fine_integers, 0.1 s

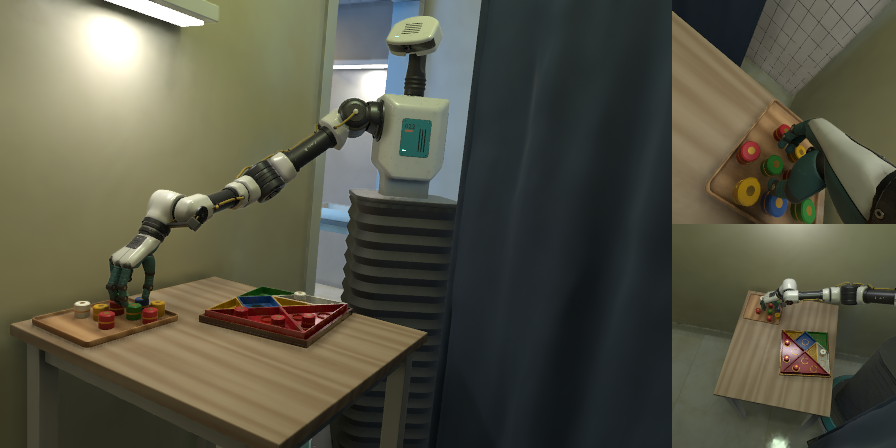R 423 -681 856, -1 0 -100, 85 -53 -1, 46, tips 15 16 125, 24 78 126, 6 77 125, -10 40 66, -21 39 59. Base. Camera 1531 -345 1206, -99 9 -14, 8 99 9
42328,-68149,85582,-27454,-15179,58,4610,1486,1623,12474,2377,7750,12554,622,7715,12511,-1007,3993,6592,-2143,3922,5941,0,0,0

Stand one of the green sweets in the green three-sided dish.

42321,-68109,84957,-27448,-15175,66,3992,1486,2123,12474,2377,7250,12554,622,7315,12511,-1011,3984,6585,-2101,3886,5911,-2,3,1
